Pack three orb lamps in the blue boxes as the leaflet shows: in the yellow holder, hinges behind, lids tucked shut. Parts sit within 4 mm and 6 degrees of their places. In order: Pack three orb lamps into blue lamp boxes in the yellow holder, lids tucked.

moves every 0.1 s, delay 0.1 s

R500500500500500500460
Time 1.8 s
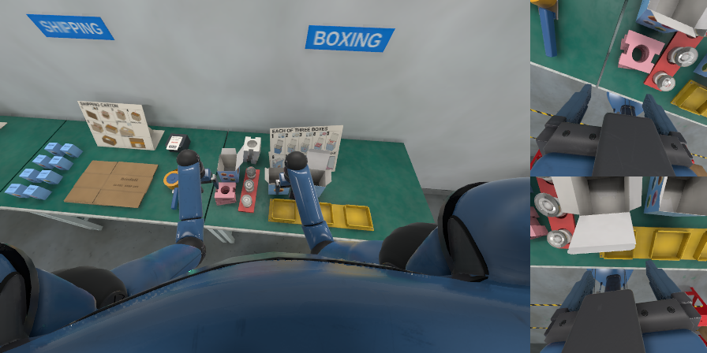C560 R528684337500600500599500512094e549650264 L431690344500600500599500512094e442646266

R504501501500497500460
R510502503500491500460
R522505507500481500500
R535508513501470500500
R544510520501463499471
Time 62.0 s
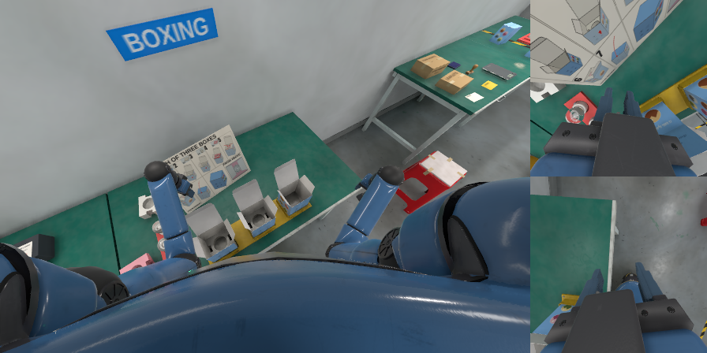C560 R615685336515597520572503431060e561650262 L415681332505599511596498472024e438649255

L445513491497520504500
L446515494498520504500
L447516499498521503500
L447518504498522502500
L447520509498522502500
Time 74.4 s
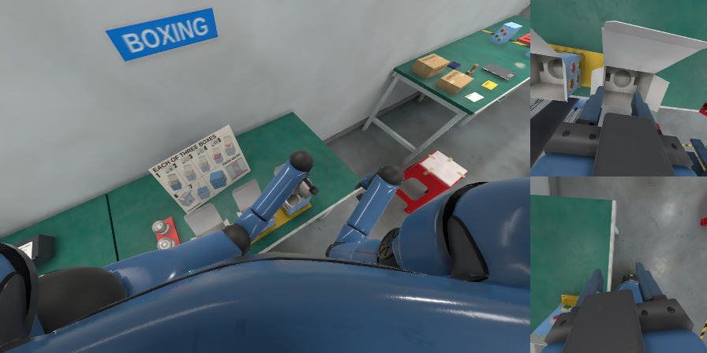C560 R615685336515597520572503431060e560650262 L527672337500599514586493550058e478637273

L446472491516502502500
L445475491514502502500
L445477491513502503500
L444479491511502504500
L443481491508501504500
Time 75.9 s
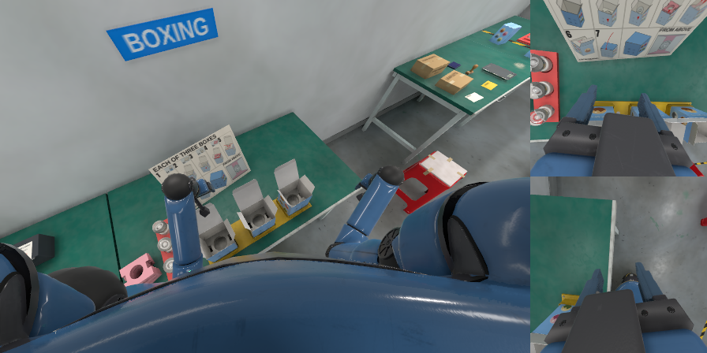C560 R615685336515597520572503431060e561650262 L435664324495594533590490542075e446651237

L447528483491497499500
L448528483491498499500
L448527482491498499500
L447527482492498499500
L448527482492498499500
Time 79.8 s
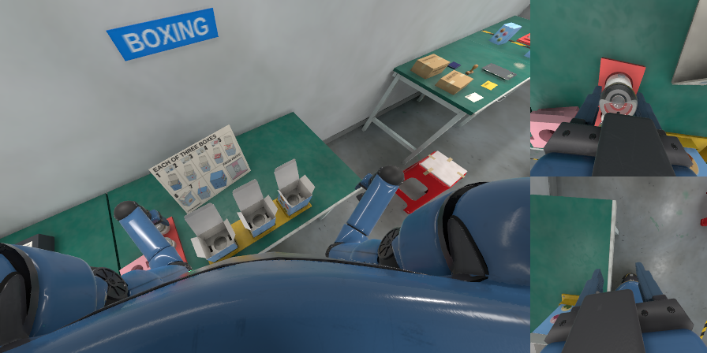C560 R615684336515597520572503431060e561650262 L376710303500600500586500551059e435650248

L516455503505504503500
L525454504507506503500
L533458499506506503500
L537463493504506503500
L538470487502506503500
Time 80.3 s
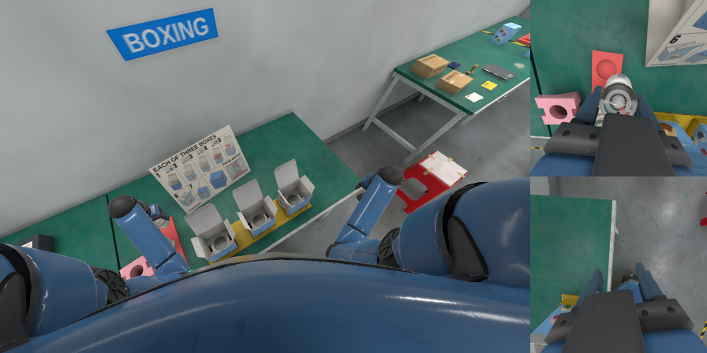C560 R615685336515597520572503431060e561650262 L389687303494599510590501544059e442651242

L536476484501505502500
L527484487500503501500
L517491492500502500500
L508496496
hold
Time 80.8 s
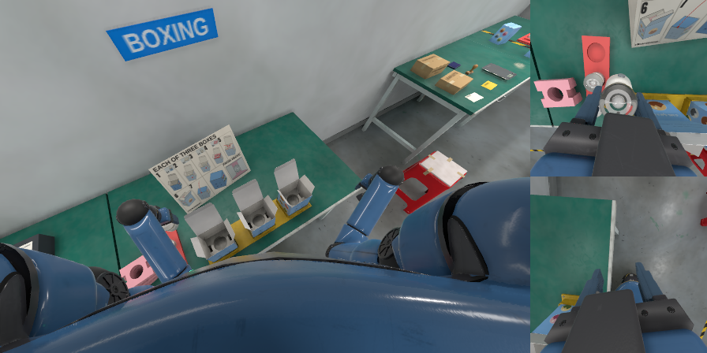C560 R615685336515597520572503431060e561650263 L403677297492599512593503538059e451650231

hold
hold
L500498500
R500495500e500495500 L500494500e500495500
R500487500e500487500 L500486500e500487499
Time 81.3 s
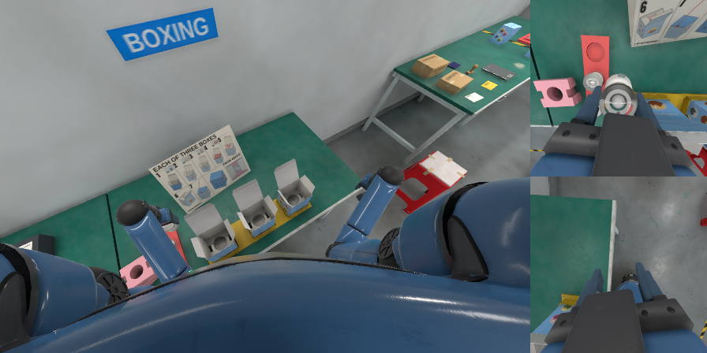C560 R615685336515597520572503431060e561650262 L403677297492599512593503538059e451651230

R500480500e500481500 L500479500e500481500
R500476499e501479501 L500474500e499479501
R500474499e501479501 L500473499e499479502
R501477500e501479501 L501476499e500480500
R501480500e500480500 L501479500e500480500
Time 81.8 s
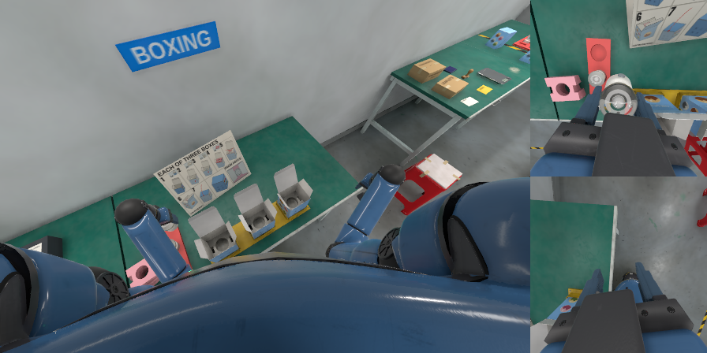C560 R615683336515597520572503431060e561651263 L403676297492599512593503538059e451652231

R500481500e500480500 L500480500e500480500
R500484500e499480499 L500483500e501480499
R500492499e499485498 L500490500e502485497
R500498499
hold
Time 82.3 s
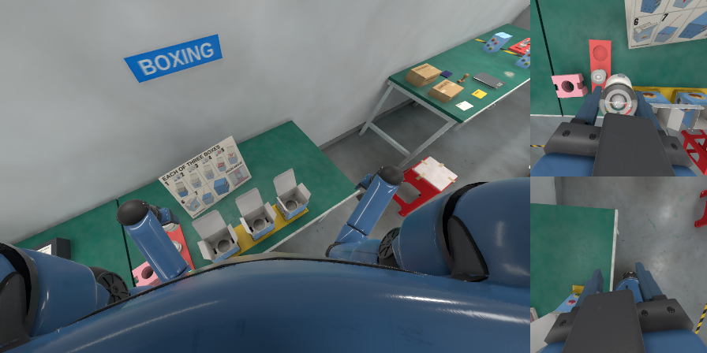C560 R615685336515597520572503431060e561650262 L403678297492599512593503538059e451651231

hold
hold
hold
B500495505
B499485517
B499473531
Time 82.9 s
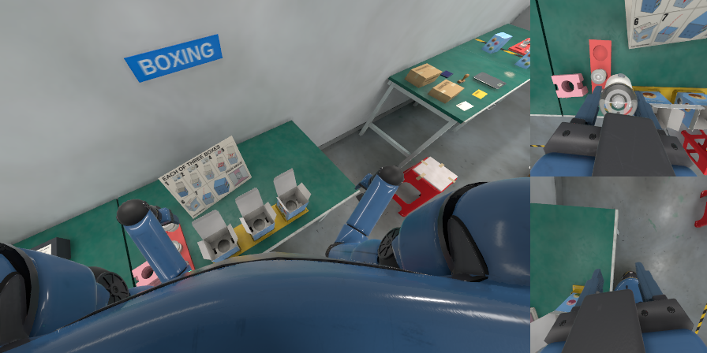C560 R616685336515597520572503431060e561650262 L404678297492599512593502538059e452650230

L505497500500500501500 B499464541
B499459546
L504497500 B499460547
B500466540
B500476529
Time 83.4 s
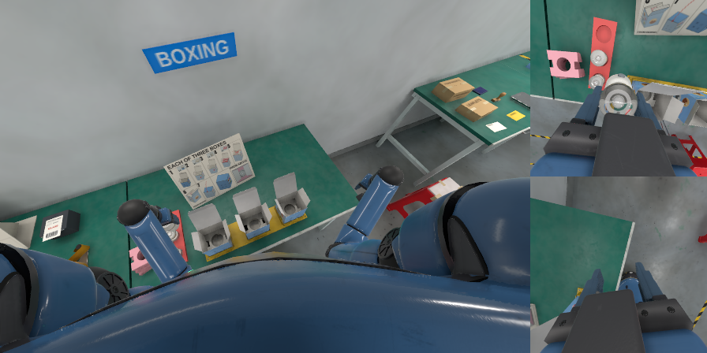C560 R615685336515597520572503431060e559650263 L403677297492599512593503538059e450650231

B499488516
hold
hold
hold
hold
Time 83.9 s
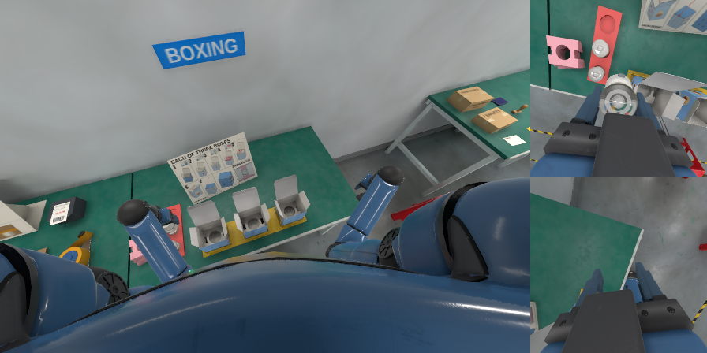C560 R616685336515597520572503431060e562650262 L404678297492599512593503538059e452650230

hold
hold
hold
hold
hold
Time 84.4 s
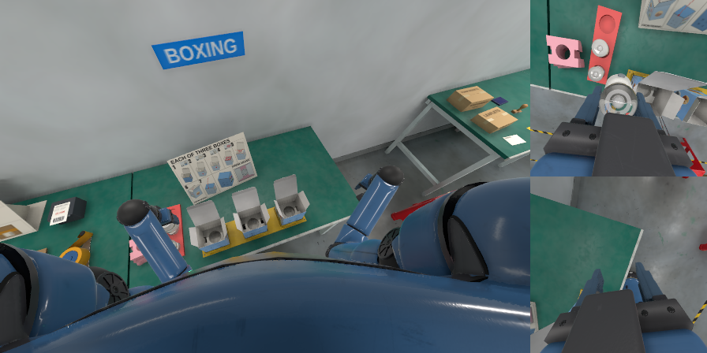C560 R615685336515597520572503431060e560650262 L403677297492599512593503538059e451650230

L506501499499500500500
L515503499498501499500
L528507499497501499500
L539512498496502498500
L544518498495502497500
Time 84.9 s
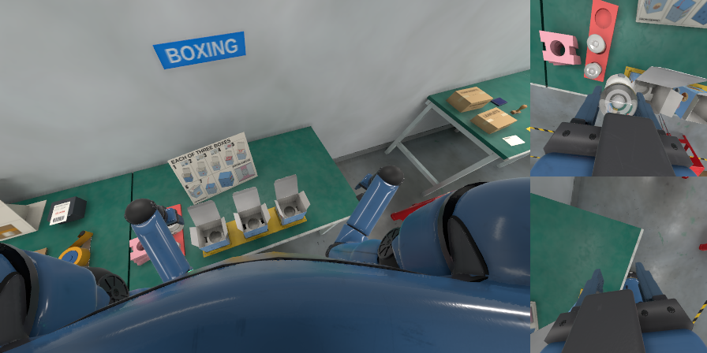C560 R615685336515597520572503431060e561650262 L410680297493599509593503537059e452650227

L545522498496502496500
L541526497496502496500
L535527497497502496500
L525520498498501497500
L515512499
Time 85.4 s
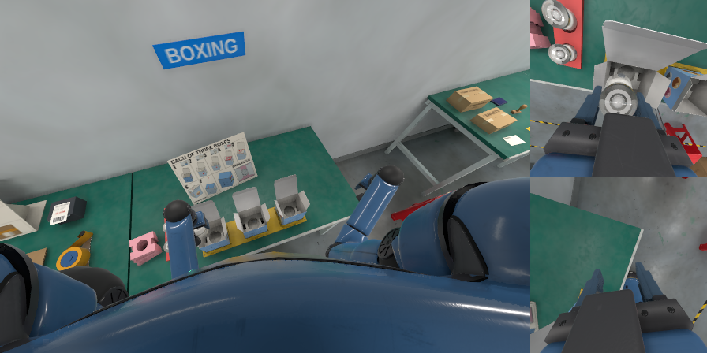C560 R615685336515597520572503431060e561650262 L432693296498600501594501533059e450649218

L507505500
hold
hold
hold
hold
L502505499
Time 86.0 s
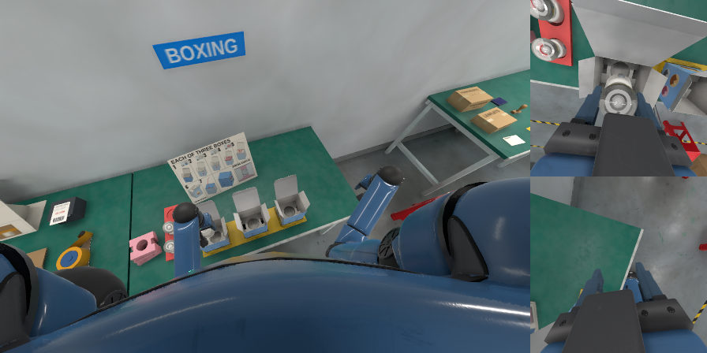C560 R615685336515597520572503431060e561650262 L436697296500600500594500533059e449648217

L503513499499500499500
L503526499
L501536500
L500539499
L500537499
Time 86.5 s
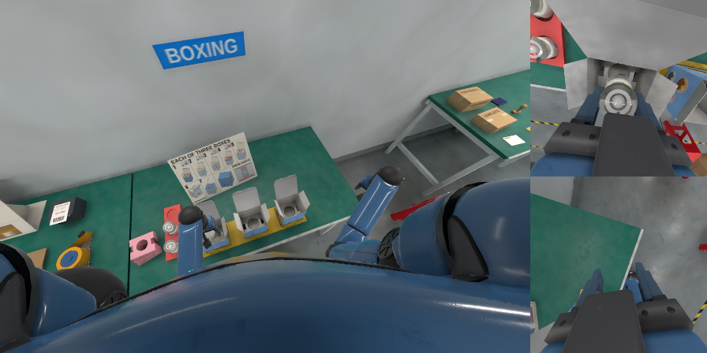C560 R615685336515597520572503431060e561650262 L437708295501600499594500533059e449648217

L500529499
L500520500
L500515500
L501514500
L500513500
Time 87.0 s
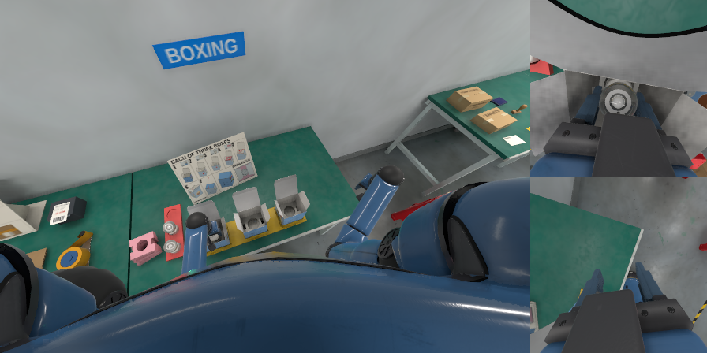C560 R615685336515597520572503431060e561650262 L437724295501600499594500533059e449649218

L500511500501500500512
L500506499
L500502499
hold
hold
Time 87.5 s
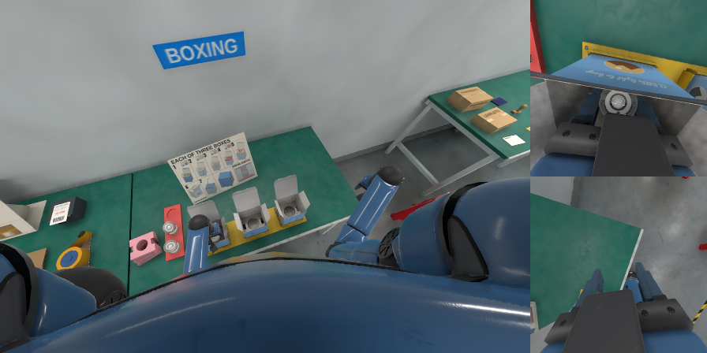C560 R615685336515597520572503431060e561650262 L437729295501600500594499533059e448649219

hold
hold
hold
L500492500
L500482500
L500468499
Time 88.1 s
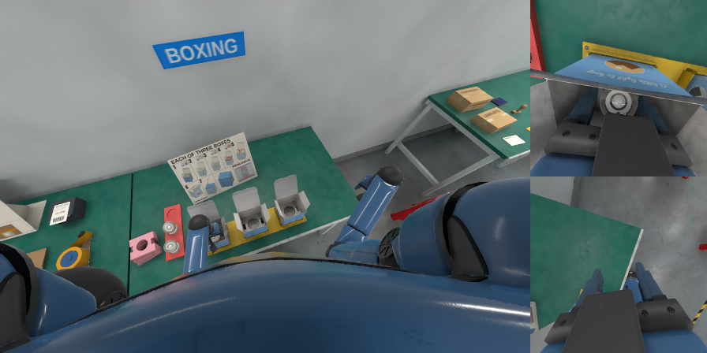C560 R615685336515597520572503431060e561650262 L437727295501600500594499533071e449649219

L500456500499500500505
L497450500
L492449500
L478455499498501500500
L464463498497501500500
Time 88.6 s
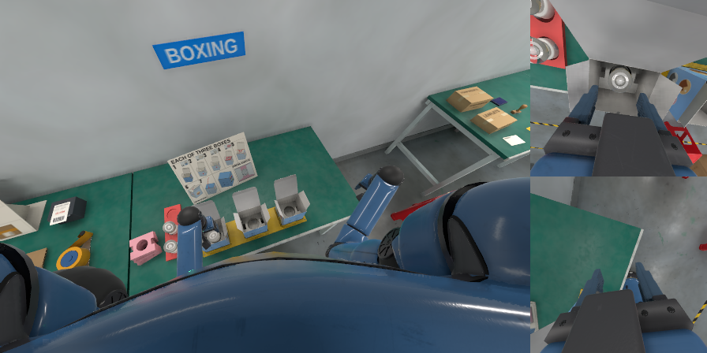C560 R615685336515597520572503431060e561650262 L436704295501600500594500533072e449648217

L453475495
L446488493498500499500
L444501490499500498500
L446511487
L451523486500500500500
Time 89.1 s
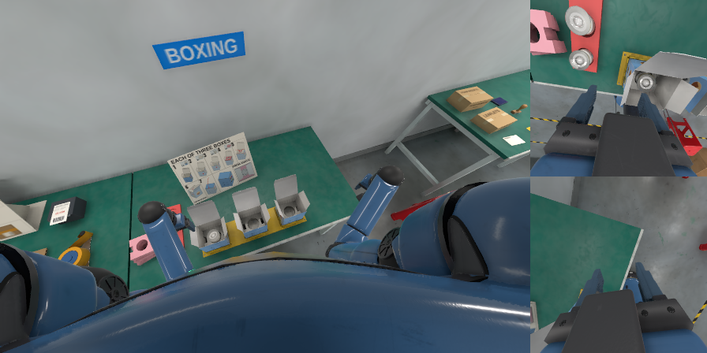C560 R615685336515597520572503431060e561650262 L410693292503600497595498532076e452650229

L456532487501500501500
L462538487501500503500
L468538489501500503500
L477530492
L486519495501501502500
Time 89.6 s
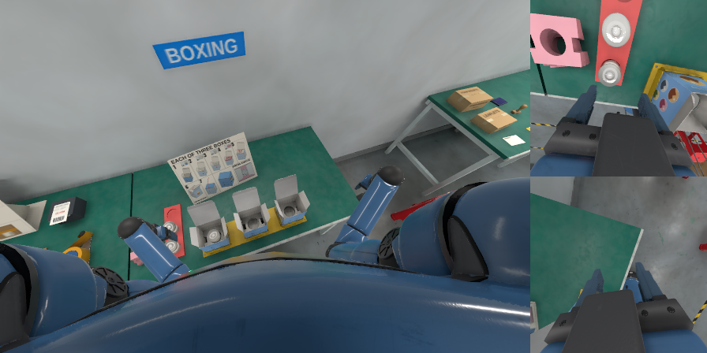C560 R615685336515597520572503431060e561650262 L388710286502600499595498532076e449651236

L494509498
L499503499500500501500
hold
hold
hold
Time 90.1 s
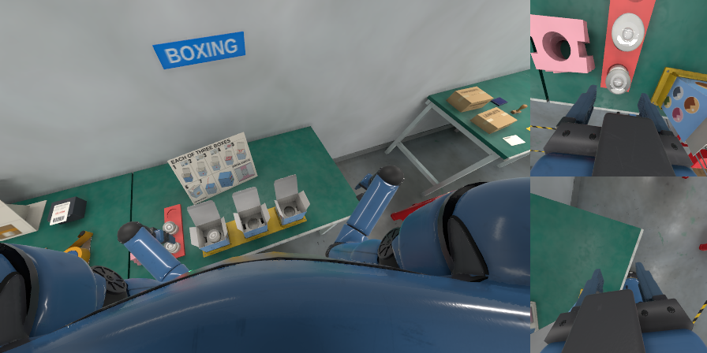C560 R615685336515597520572503431060e561650262 L384715284501600500595499532076e448651237

L499506499
L499514499500499501500
L499523499
L500530499
L500530499
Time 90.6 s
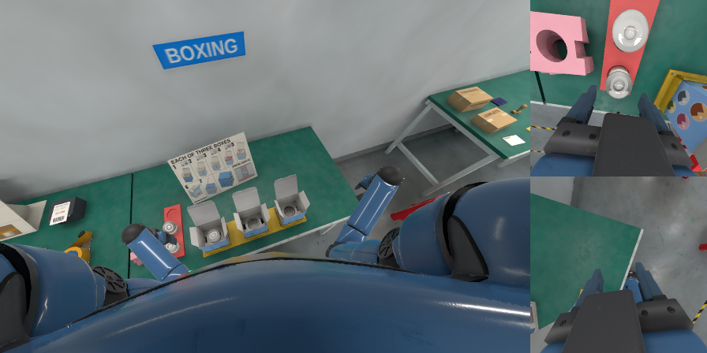C560 R615685336515597520572503431060e561650262 L384721284500600500595500532076e448651237

L500526500
L500519500
L500513500
hold
L500501500
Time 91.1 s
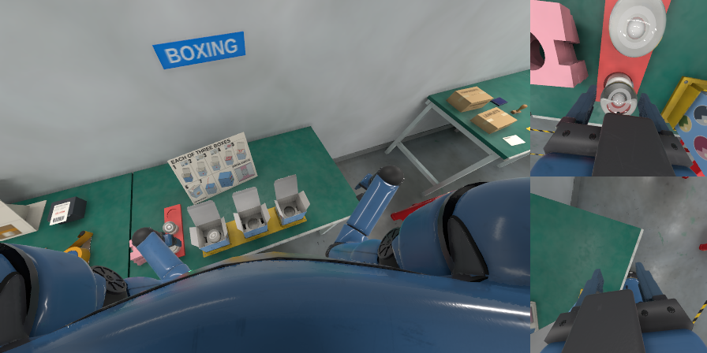C560 R615685336515597520572503431060e561650262 L384734284500600500595500532076e445651239

hold
L501500499500500500478
L500501500
hold
L500500500
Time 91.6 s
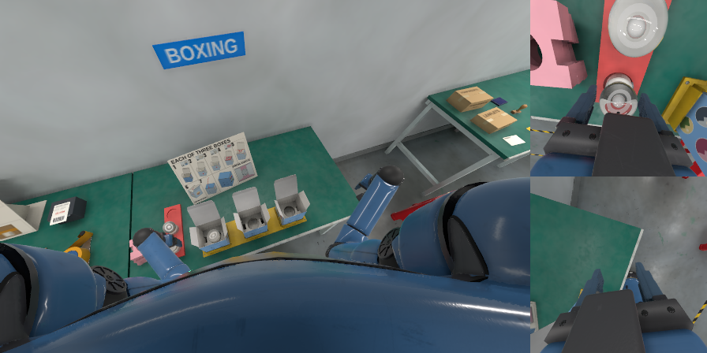C560 R615685336515597520572503431060e561650262 L384735284500600500595500532076e445651239

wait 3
L500500500500500500494
hold
hold
L500495500
L500488500
L501479501
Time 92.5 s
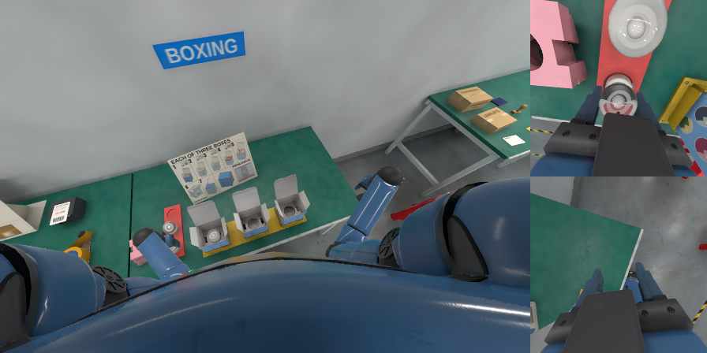C560 R615685336515597520572503431060e561650262 L384734284500600500595500532059e446651238

L503472501
L506468502500501501500
L508469504499501501500
L507476504
L504486502
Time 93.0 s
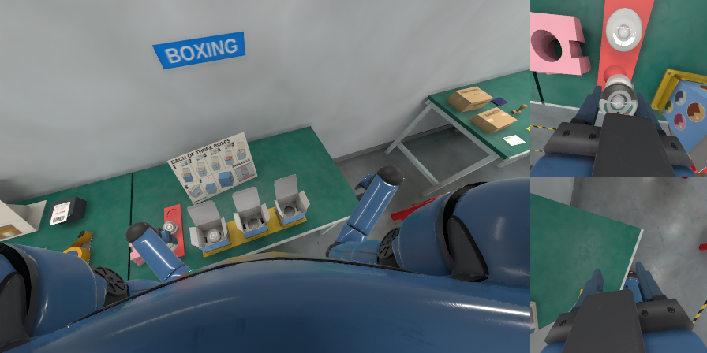C560 R615685336515597520572503431060e561650262 L387719285498600499595502532059e449651236

L502493501
hold
hold
L500499500500500501500
hold
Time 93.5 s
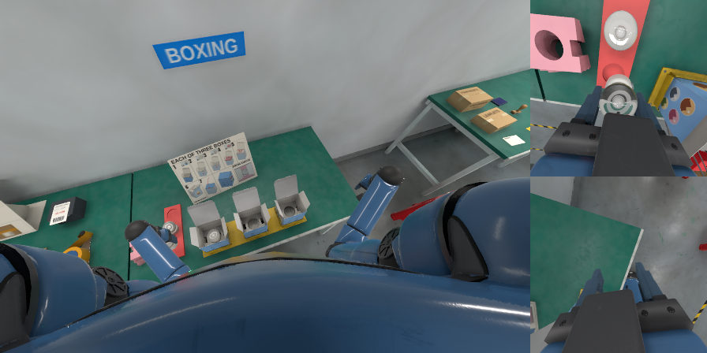C560 R615685336515597520572503431060e561650262 L388716286499600499595502532059e450651235

L501497500
L503491501500501500500
L507483503500501501500
L513469507499501502500
L520457510499502503500
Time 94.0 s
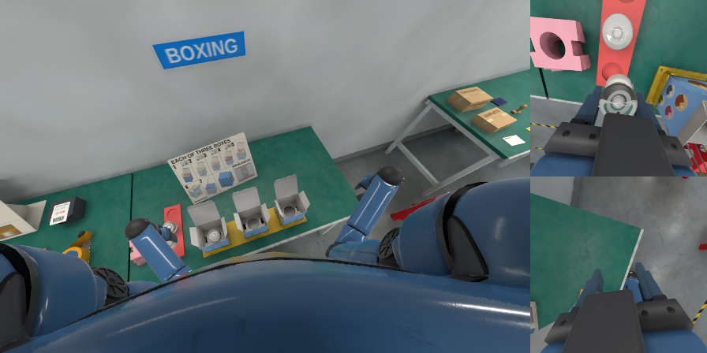C560 R615685336515597520572503431060e561650262 L390711287497600499595504531059e451651234

L525451511499502504500
L529451511500502505500
L535455512501502505500
L542462513503502504500
L549474514505501502500
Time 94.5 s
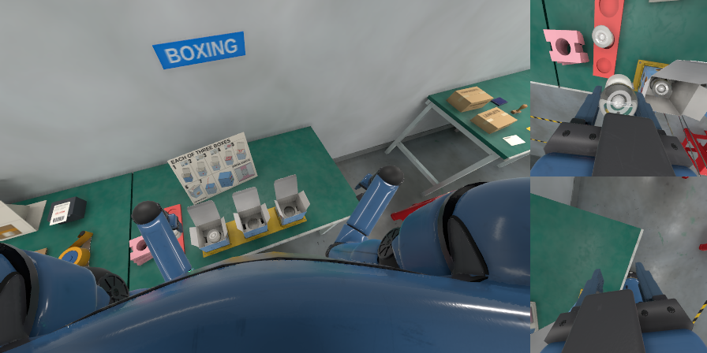C560 R615685336515597520572503431060e561650262 L406686293487599499595513527059e452650228

L555485514506500499500
L558493515506500497500
L560497515505499495500
L560499516504499494500
L560500516503499493500
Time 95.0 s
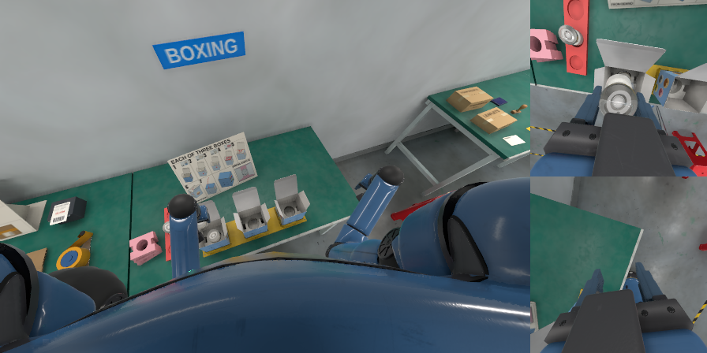C560 R615685336515597520572503431060e561650262 L437680301490599509595508529059e447649221

L560502516502499493500
L560504515500498494500
L559508514498498495500
L556514513496499496500
L549524511495499497500
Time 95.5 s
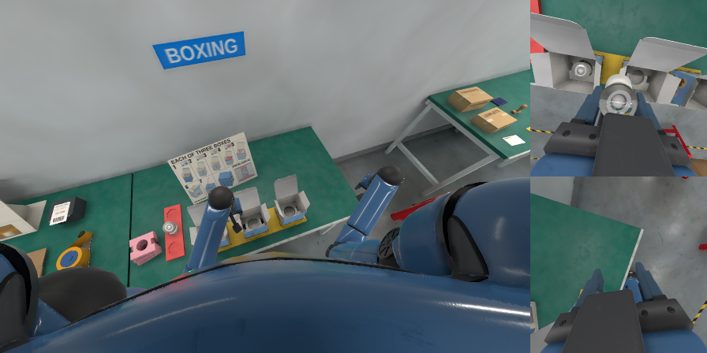C560 R615685336515597520572503431060e561650262 L469683309498600509595499531059e443651231

L540531508494499498500
L527527504495500499500
L515518502497500500500
L506508501
L502502500
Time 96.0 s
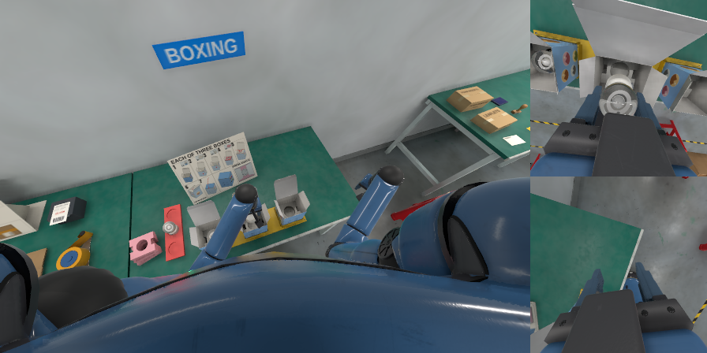C560 R615685336515597520572503431060e561650262 L485696312499600500595501532059e448651242

hold
hold
hold
L501505499499500500500
L502513498
L502526499
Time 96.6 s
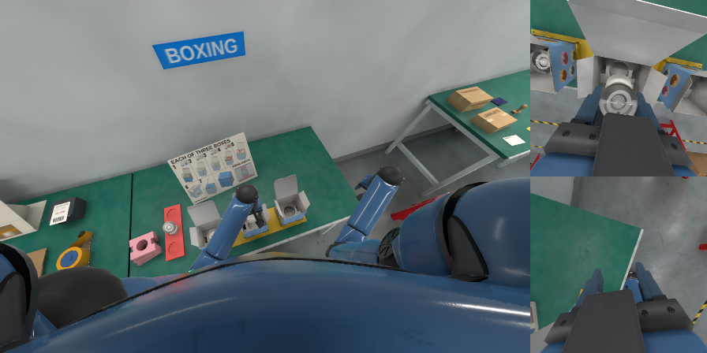C560 R615685336515597520572503431060e561650262 L485698312500600500595500532059e448651243

L501536499
L500539499
L499537499
L500528500
L500520500
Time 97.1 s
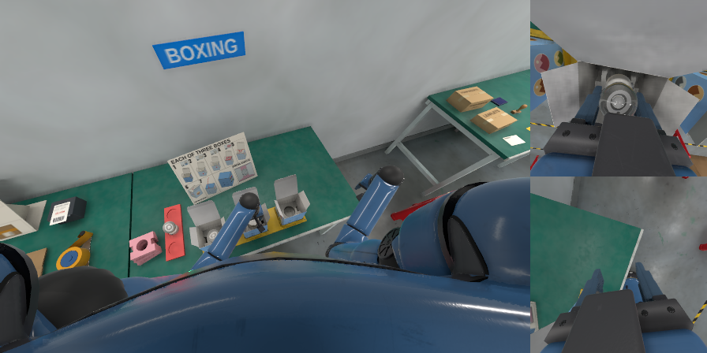C560 R615685336515597520572503431060e561650262 L486717312500600499595501532059e448651242

L500516500
L500515499
L500512499
L500511500500500499512
L500506500
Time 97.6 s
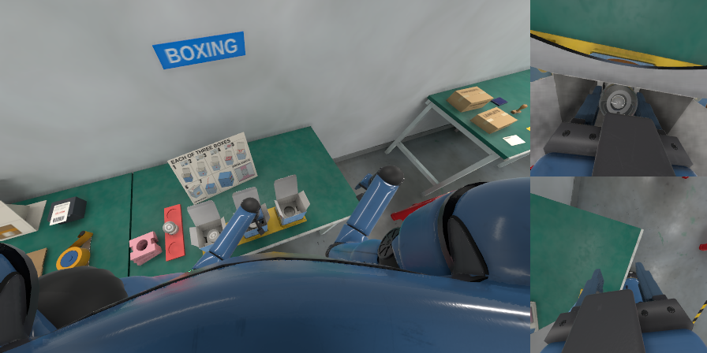C560 R615685336515597520572503431060e561650262 L486727312500600499595501532059e448651243

L500501499
L500500499
hold
hold
L500492500
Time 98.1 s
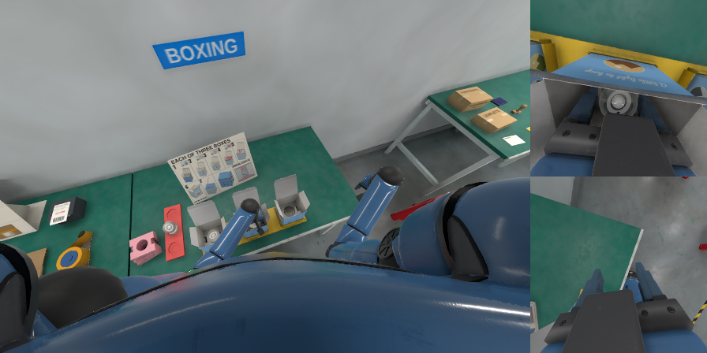C560 R615685336515597520572503431060e561650262 L486729312501600499595500532071e449651244

L500481500
L499467500
L499454500500500501505
L497448500
L491448499
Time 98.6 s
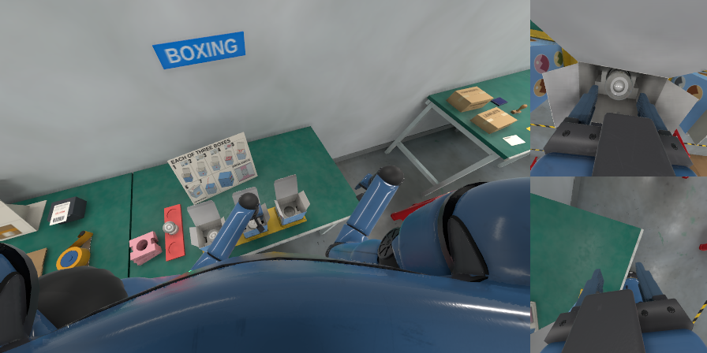C560 R615685336515597520572503431060e561650262 L486712312500600500595500532071e447651242

L476454497499501501500
L460464495
L449477494500502500500
L443489491
L441495490500502500500
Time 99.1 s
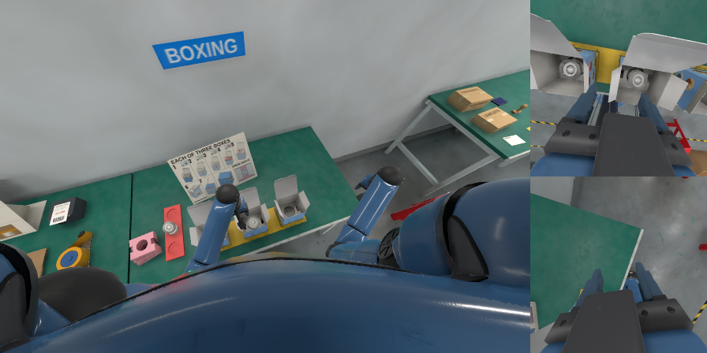C560 R615685336515597520572503431060e561650262 L467692310500600500595500530076e445651236

L442498490500502499500
L442499489500501499500
L441500489501501499500
L441501488500502499500
L442501488500502499500
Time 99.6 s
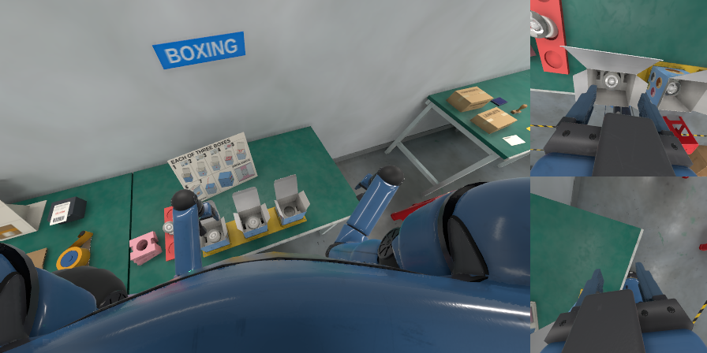C560 R615685336515597520572503431060e561650262 L435691304504600501596496527076e447650227

L441501488500501499500
L441504489500500499500
L442510494
L444517499499499501500
L448526506499498503500
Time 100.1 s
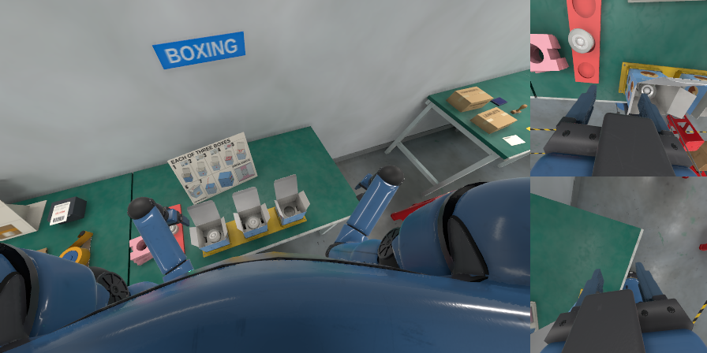C560 R615685336515597520572503431060e561650262 L406693299507600501596492526076e448651235

L452534512499497504500
L457536515499497504500
L462534515499497504500
L472526511500497504500
L482517507500498503500
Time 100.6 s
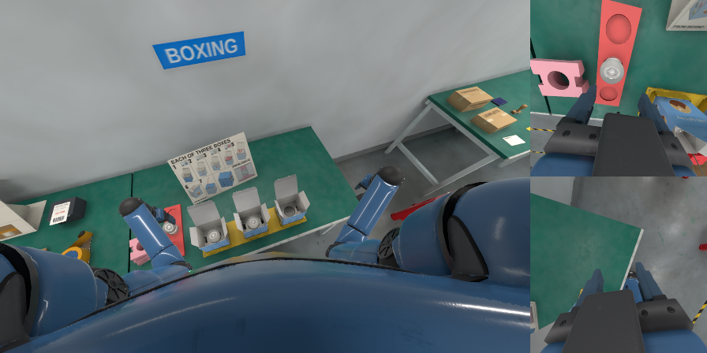C560 R615685336515597520572503431060e561650262 L380712306502600499595498531076e436650248

L492508503
hold
L500500499
hold
hold
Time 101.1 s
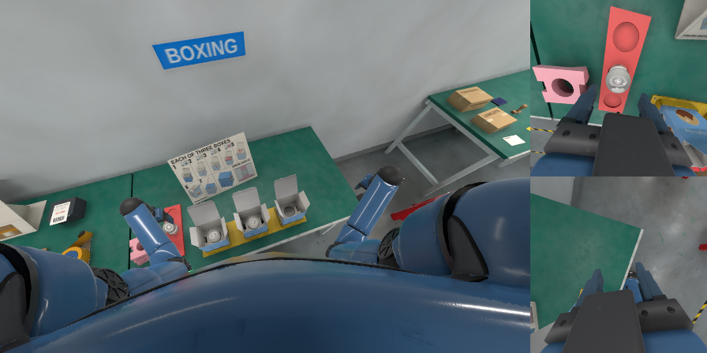C560 R615685336515597520572503431060e561650262 L377715307500600500595500532076e433649251

hold
L499507500
L499514500
L499523500
L499531501501500501500
L500531500
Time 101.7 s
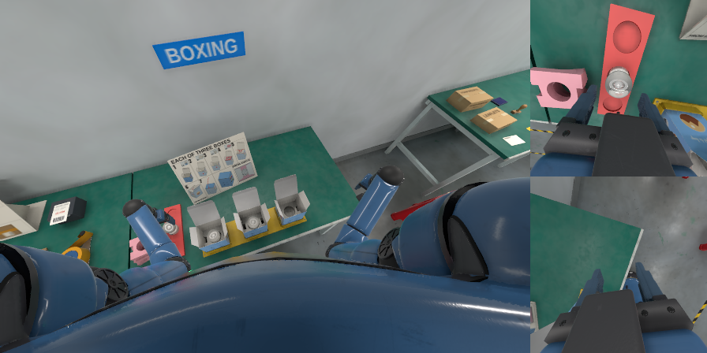C560 R615685336515597520572503431060e561650262 L376721307501600499595500532076e432649252

L500525500
L500519500
L500513500
L500506500
hold
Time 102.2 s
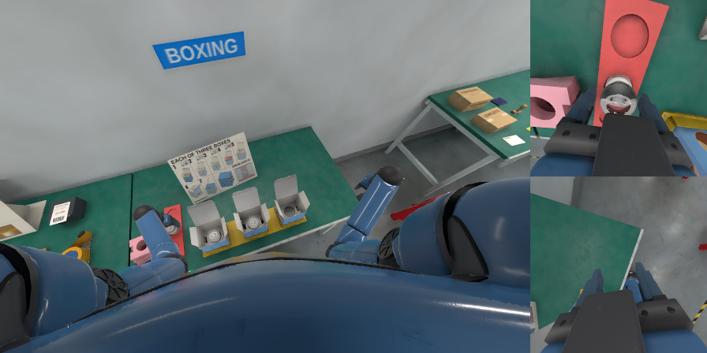C560 R615685336515597520572503431060e561650262 L376734307500600500595500532076e430648254

hold
L500500500500500500478
L500501500
hold
hold
hold
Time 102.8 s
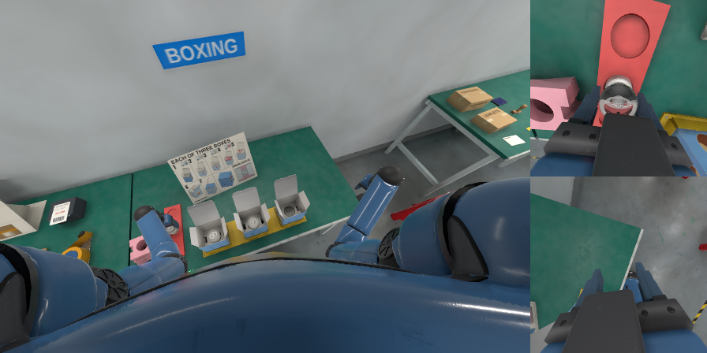C560 R615685336515597520572503431060e561650262 L376735307500600500595500532059e429648254

hold
L500500500500500500494
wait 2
L500495500
L501488500
L502479502
L505472504501499499500
L511470508
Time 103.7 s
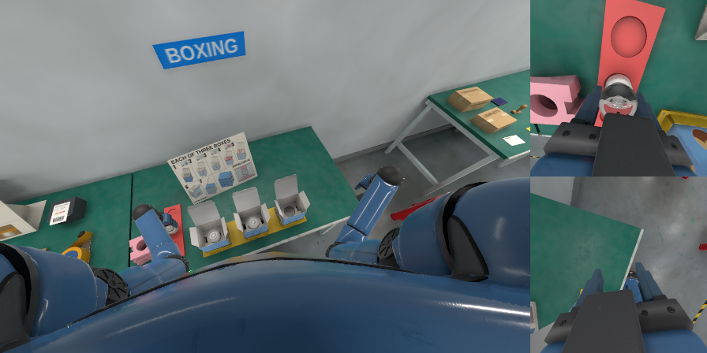C560 R615685336515597520572503431060e561650262 L377730308500600500595500532059e431649253

L514472511501499499500
L512479510502500499500
L508488507
L503494503
L501497501
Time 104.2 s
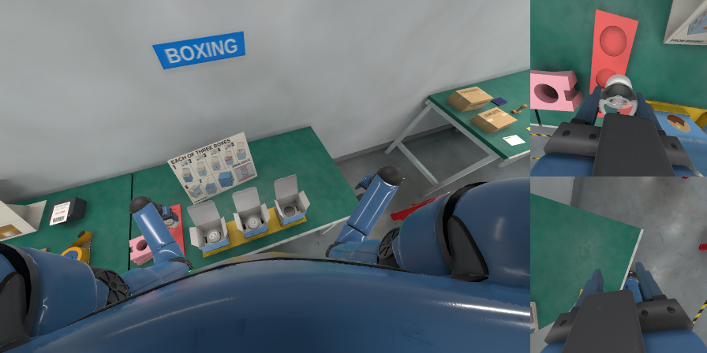C560 R615685336515597520572503431060e561650262 L382718312501600503594498533059e434649251

hold
hold
L504493504501499500500
L510487509501499499500
L520477516502499498500
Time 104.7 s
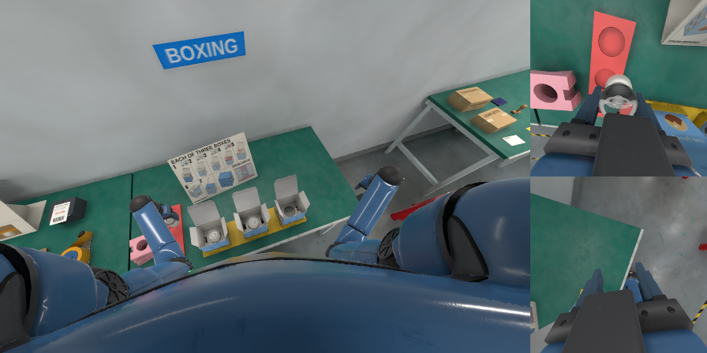C560 R615685336515597520572503431060e561650262 L383717313501600503594498533059e435649251

L528469523504499498500
L534465526505499498500
L537463527505498497500
L539463526505499497500
L541464524505500497500
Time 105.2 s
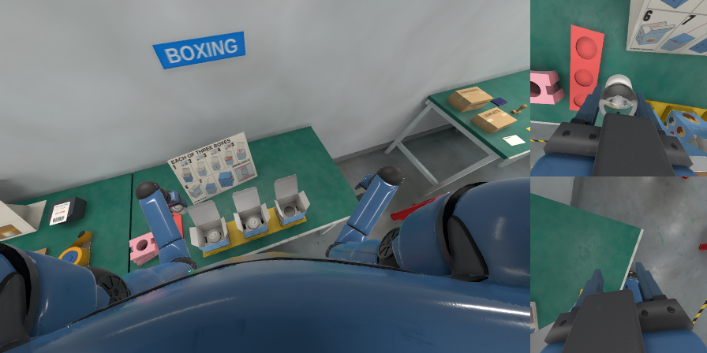C560 R615685336515597520572503431060e561650262 L397703324504599509593493535059e438650251

L544465520506500497500
L546466517507500498500
L548466514507500498500
L549467511506500498500
L550468508506501498500
